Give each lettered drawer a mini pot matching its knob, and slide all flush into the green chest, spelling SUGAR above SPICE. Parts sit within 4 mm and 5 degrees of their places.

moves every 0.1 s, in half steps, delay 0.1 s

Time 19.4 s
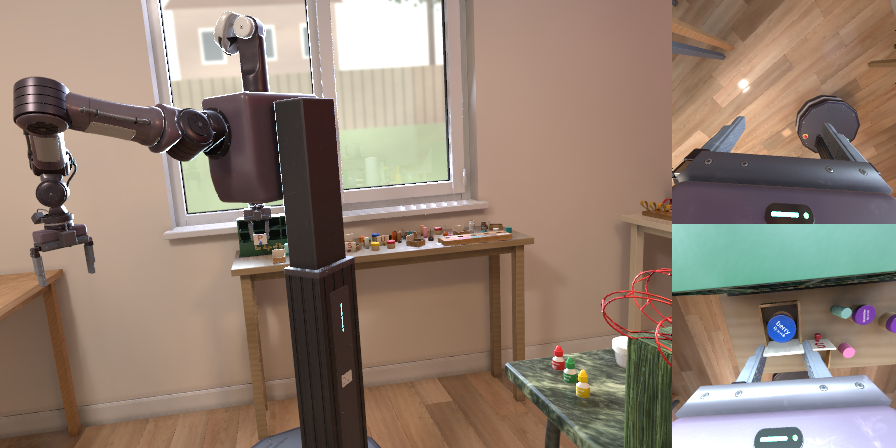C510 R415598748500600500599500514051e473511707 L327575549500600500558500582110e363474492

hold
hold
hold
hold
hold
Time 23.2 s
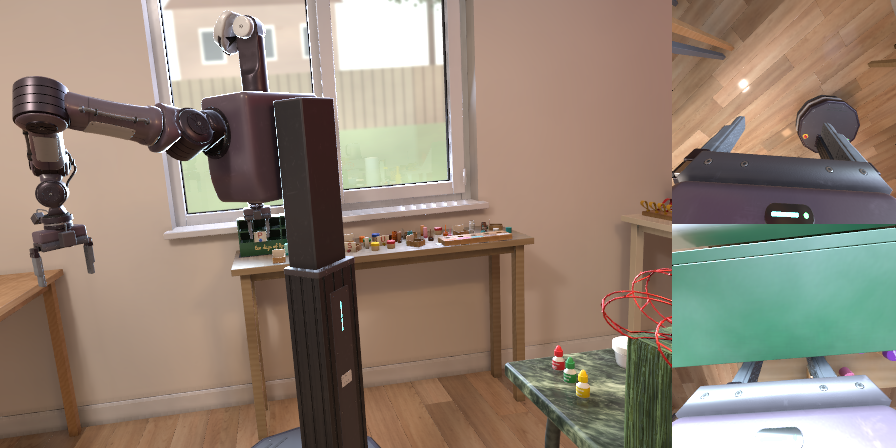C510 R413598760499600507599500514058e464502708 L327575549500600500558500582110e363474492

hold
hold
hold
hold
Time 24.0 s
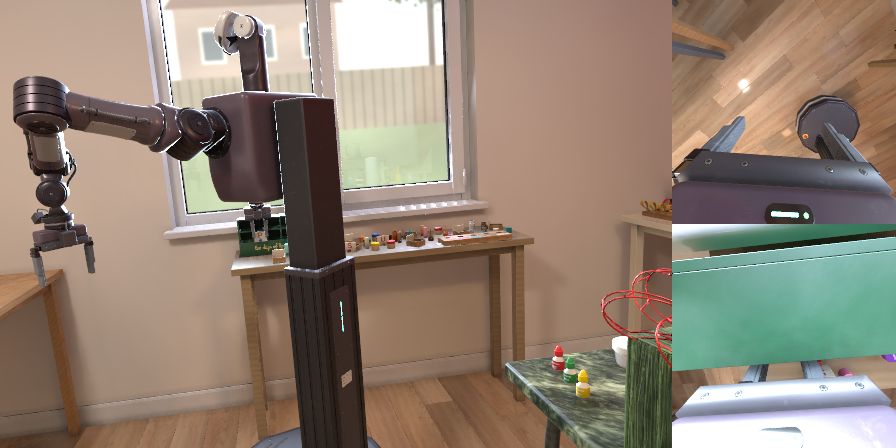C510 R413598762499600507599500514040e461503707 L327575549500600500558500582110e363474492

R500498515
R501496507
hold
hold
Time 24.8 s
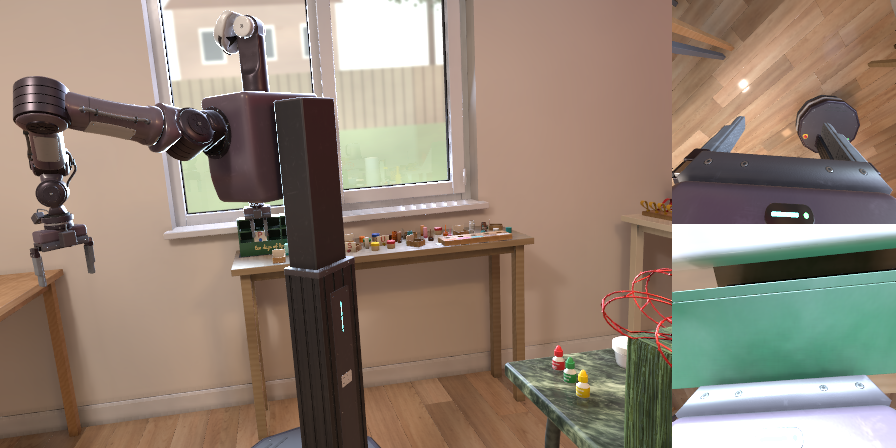C510 R412598764499600507599500514040e456504705 L327575549500600500558500582110e363474492

R508500468500500500506
R517498448
R528498434502498501500
R554500446504486502500e593484512
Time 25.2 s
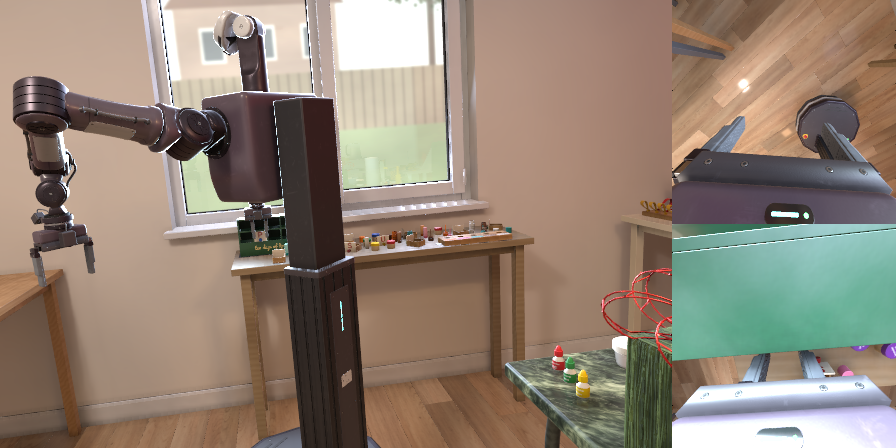C510 R416598755499600508599499515040e472501709 L327575549500600500558500582110e363474492

R582504474507470503500e600482507
R606512499511456505500
R620518512513446506500
R612518514515450507500
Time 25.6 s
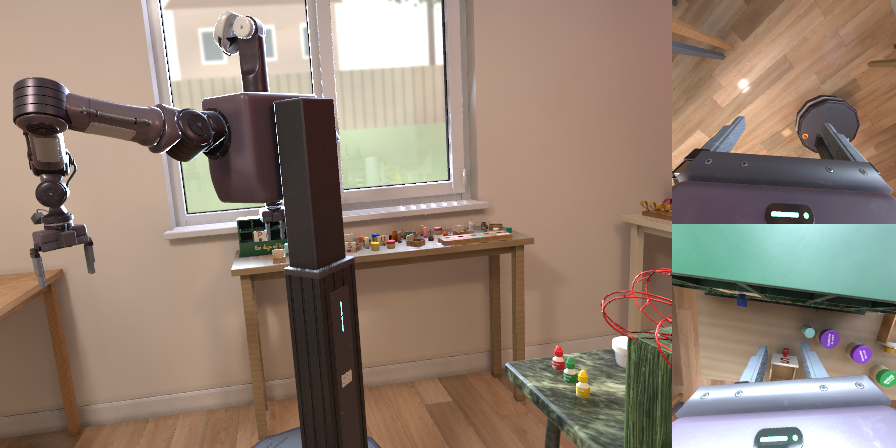C510 R437601753493599514589500545046e499498708 L327575549500600500558500582110e363475492

R593516512514460509500
R561510511510476507500
R533504511506490505500
R512502508
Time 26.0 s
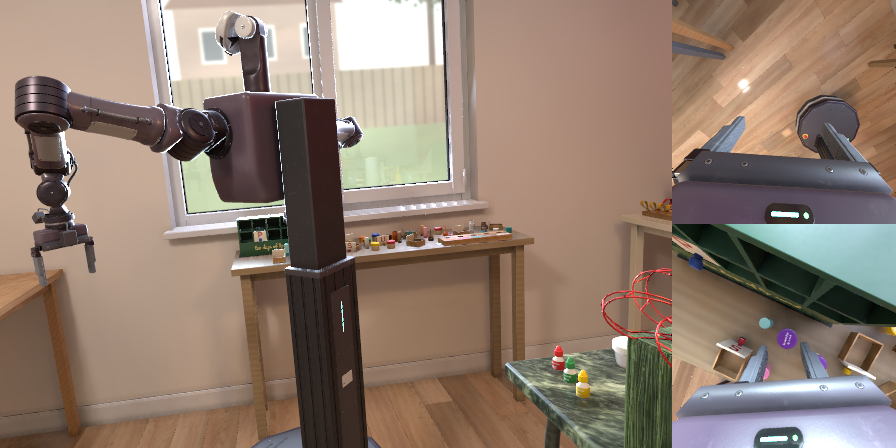C510 R452604756484597520579500562046e513496703 L327575549500600500558500582110e363474492

R505500503
hold
hold
R499516502
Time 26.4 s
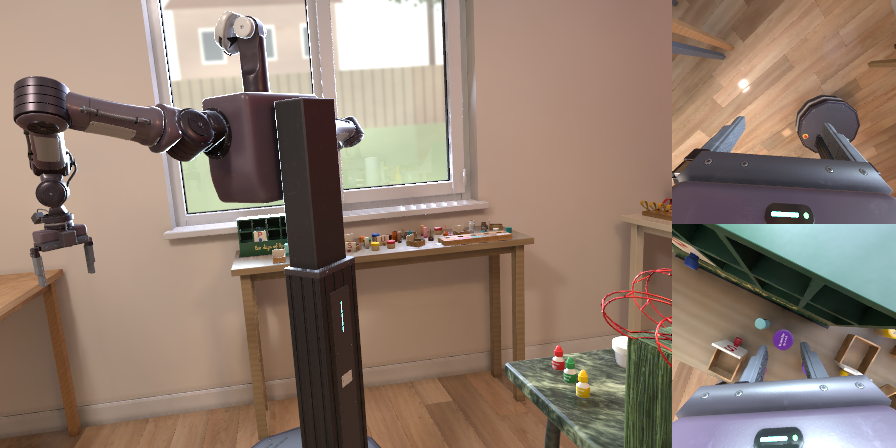C510 R453604757484597520579500562046e513496703 L327575549500600500558500582110e363474492

R495534506
R493536506
R493528506
R497518503
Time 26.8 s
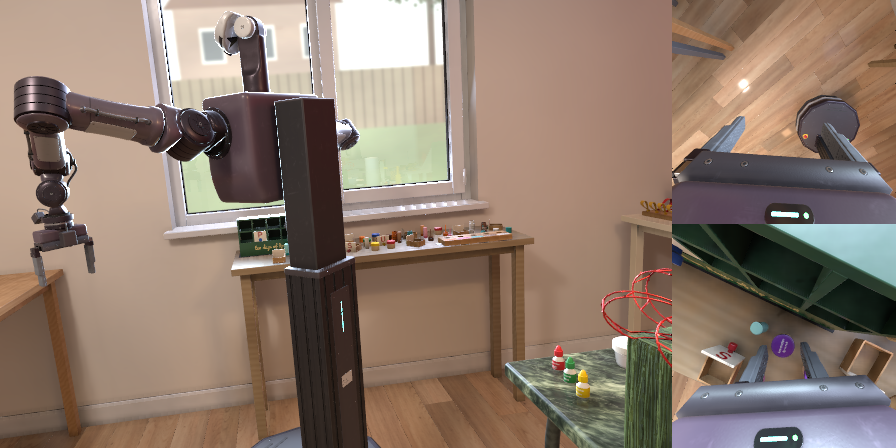C510 R451611758484597520579500562046e508499705 L327575549500600500558500582110e363474492

R500510500500500500484
hold
R501500498
hold
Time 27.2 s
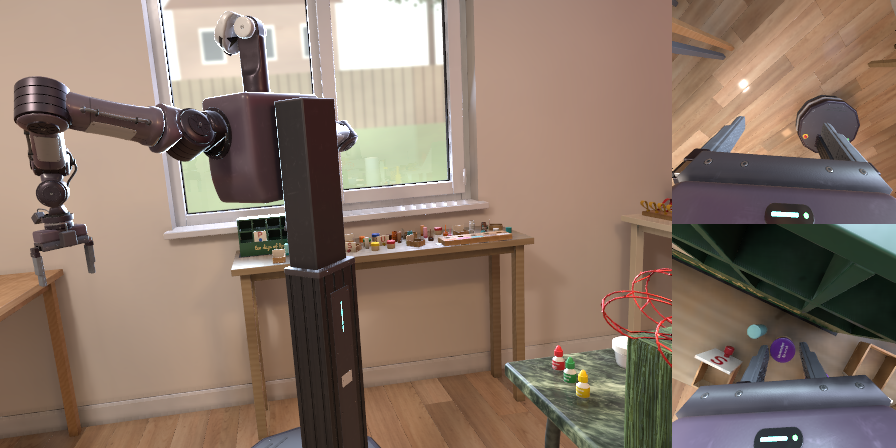C510 R451613759484597520579500562034e507500705 L327575549500600500558500582110e363474492

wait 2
R501496498500500500495
R501476498
R500452496
R501434483
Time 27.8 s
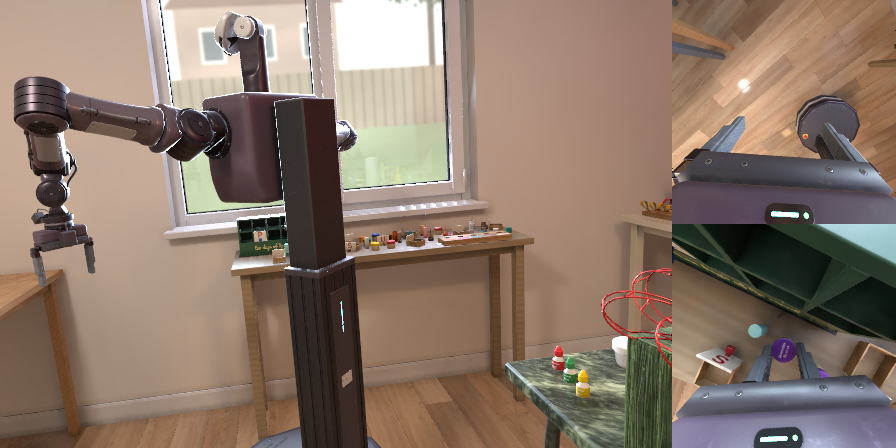C510 R451609758484597520579500562034e510498704 L327575549500600500558500582110e363474492

R503428464500498500500
R497450435500494500500
R493480406500492500500
R489496391500490500500
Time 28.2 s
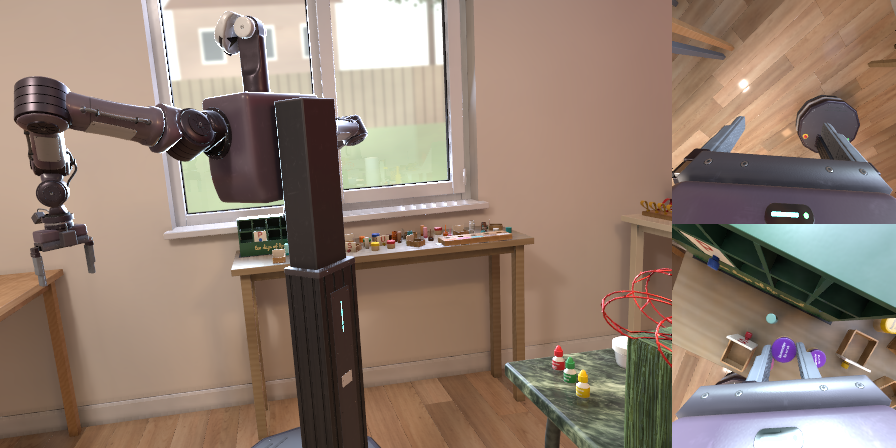C510 R450597748483597520577500564034e520494699 L327575549500600500558500582110e363474492

R486498388500488500500
R489498405500490500500
R492498428500492500500
R496500452
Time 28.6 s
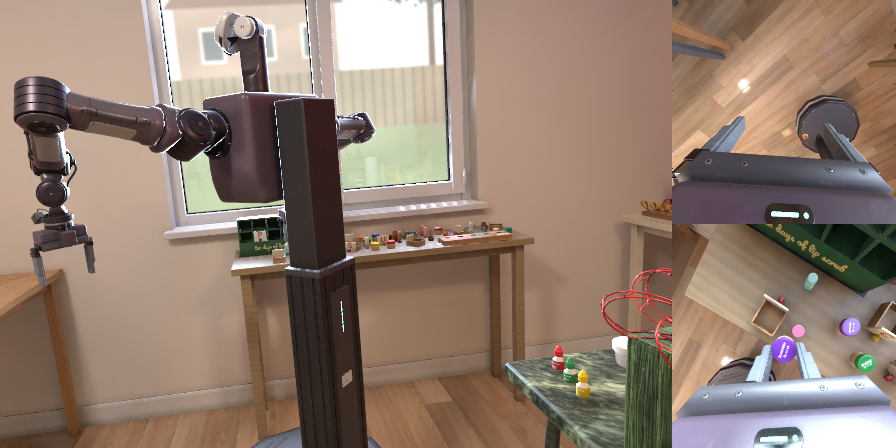C510 R448597724482596519571499570034e524493696 L327575549500600500558500582110e363474492

R497500472
R500500487
hold
hold
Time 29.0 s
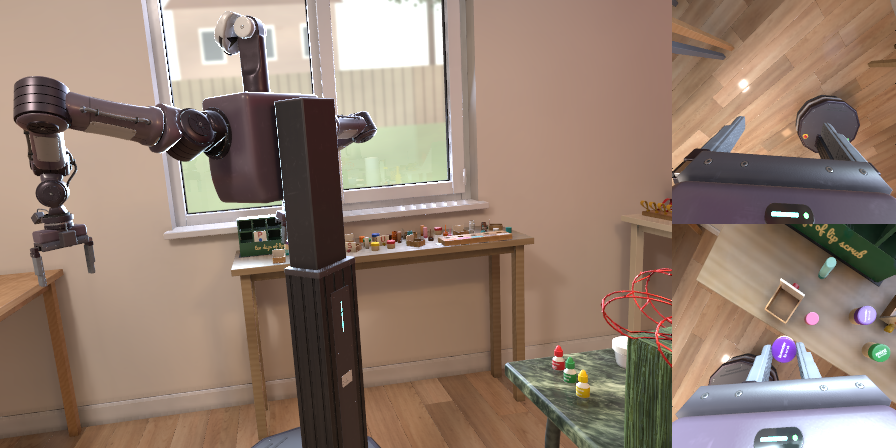C510 R447597720482597519571500571034e524493696 L327575549500600500558500582110e363474492

R502498501
hold
hold
R500498500
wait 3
B500498499
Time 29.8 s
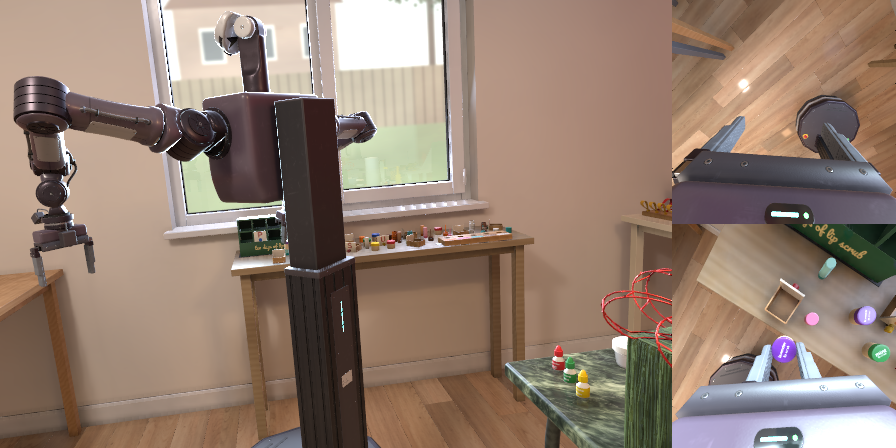C510 R447597720482597519571500570034e524493696 L327575549500600500558500582110e363474492

B500493495
B501487491
B501480486
B501473481
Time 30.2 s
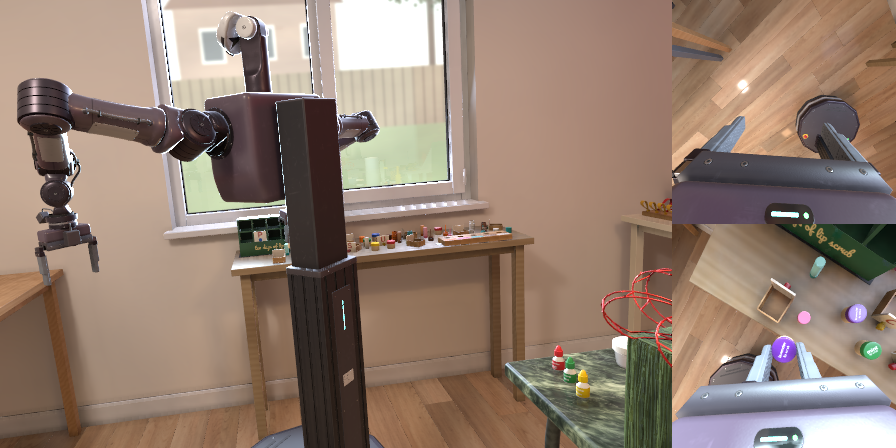C510 R453597725483597520573499569034e530493699 L329575556500600500560500580110e364474499

B501466476
B502460473
B502455469
R502500501 B502451466
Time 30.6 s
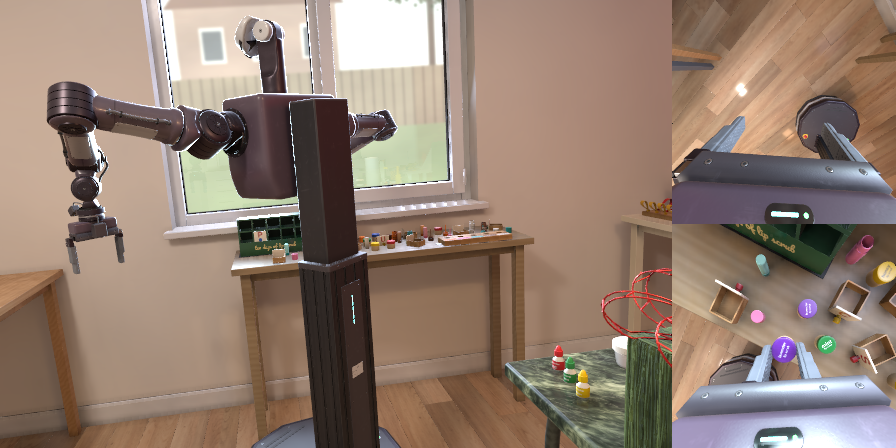C510 R475597740484597521578499562034e550493707 L337575582500600500567500575110e367474522

B501447463
B501443460
B501440458
B501438457
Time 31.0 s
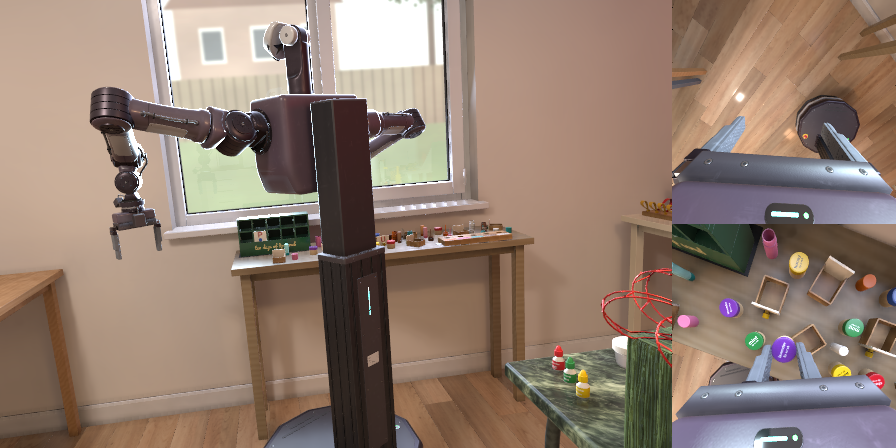C510 R510597757487597523585499552034e579493716 L353575618500600500575500566110e376474555

B501437456
B502436455
B502436455
B501437456
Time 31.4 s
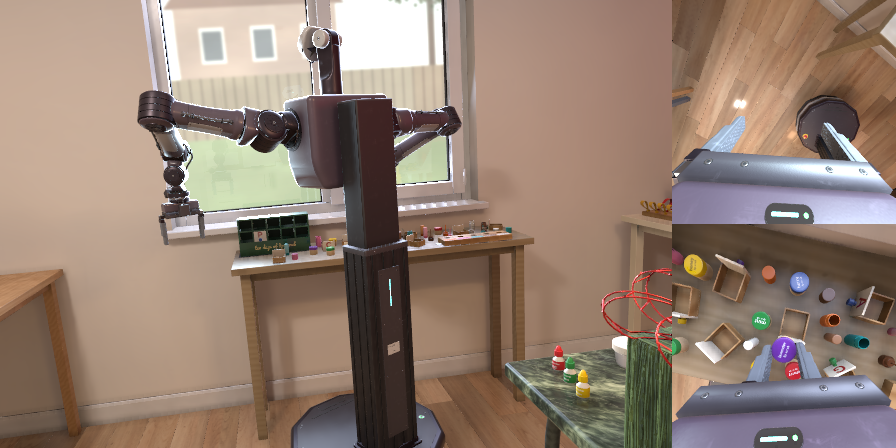C510 R551597773490597524592500540034e614493722 L377575657500600500584500555110e390474591

B501438457
B501440458
B501444460
B501448463
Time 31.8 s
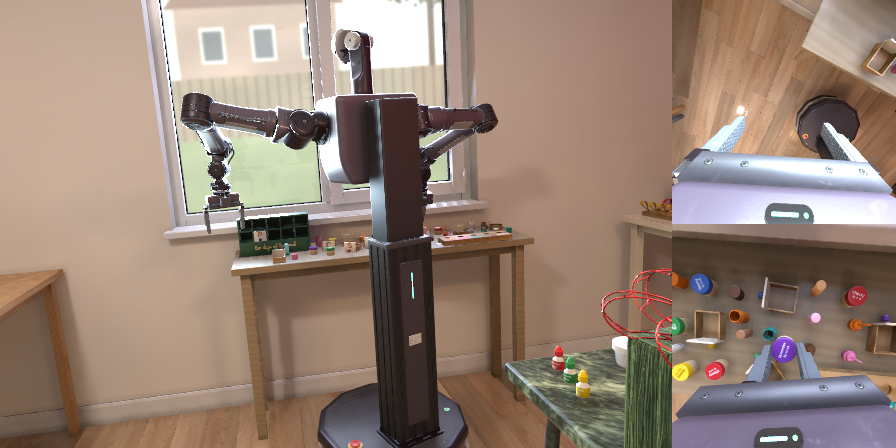C510 R591597781493597525596500527034e647493722 L404575689500600500590500543110e408474622

B502452467
B502457471
B502463474
B501469478
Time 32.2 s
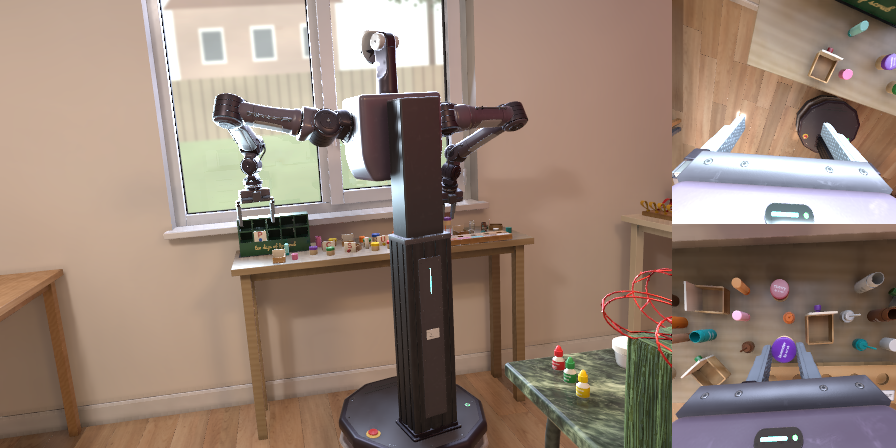C510 R621597784495597526598500518034e671493721 L426575711500600500594500535110e423474643

B501475482
B501482487
B501489492
B500495497
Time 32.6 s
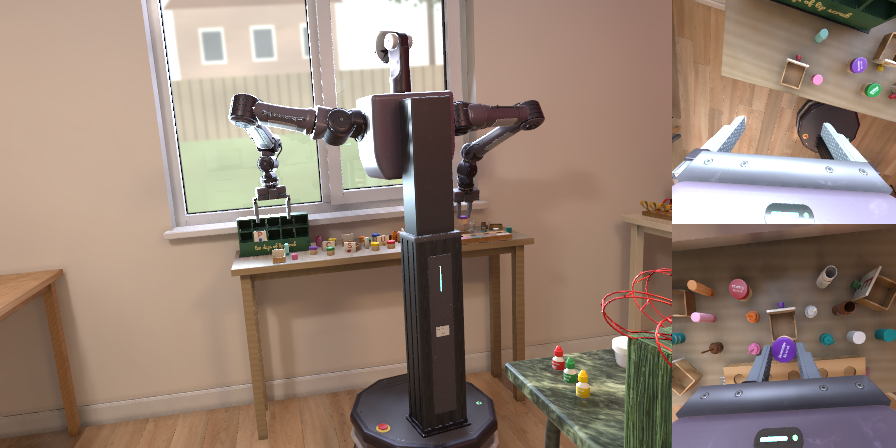C510 R635597785496597526599500514034e682493719 L436575719500600500595500531110e430474652

hold
hold
hold
hold
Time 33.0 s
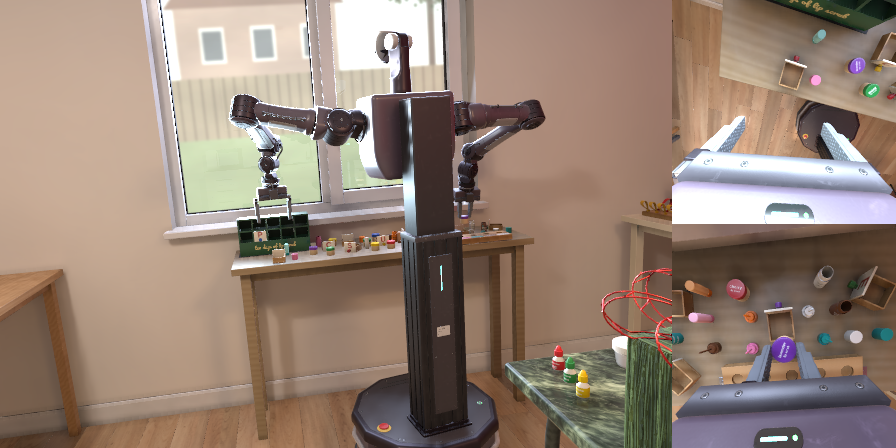C510 R634597784497597526599499514034e682493719 L436575719500600500595500531110e431474652

hold
hold
hold
L498500495500498500500
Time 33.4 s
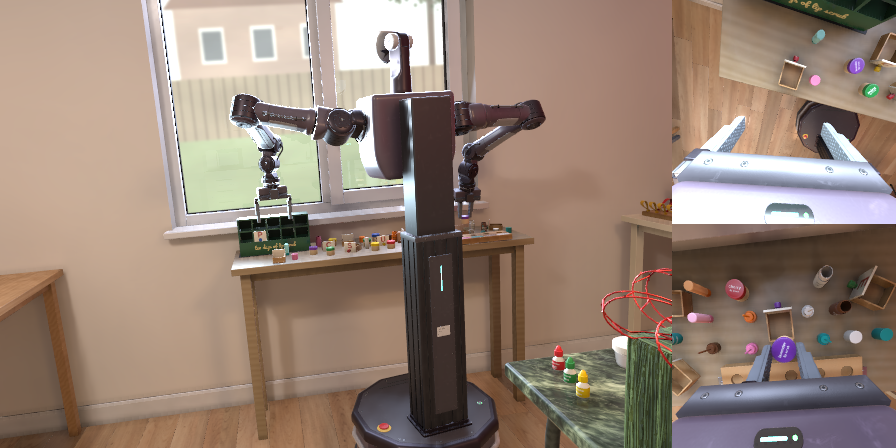C510 R635597785497597526599500514034e682493719 L436575719500600500595500531110e431474652

L495502491501494498500
L496502489501492498500e500506491
L496504489503492499500e501504489
L497506488503492497500e501506487
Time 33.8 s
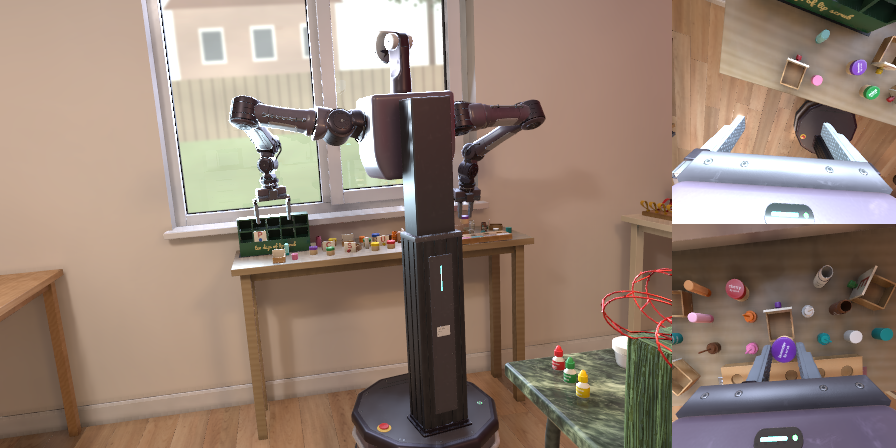C510 R634597785497597526599500514034e682493719 L435576718501600501594499535110e431476650

L498508486502490496500e499512482
L500508487502488496500
L503512488503486495500
L507514490503486493500e499528482
